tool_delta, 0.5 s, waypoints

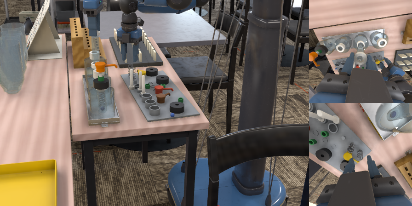R -99 604 1713, 0 100 0, -95 0 32, 40. L -219 443 1548, 0 100 0, 12 0 99, 38. Base. Camera 697, 0 43 90, 100 -1 0

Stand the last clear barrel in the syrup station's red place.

R499498522 L499500513500500500497 B500500500
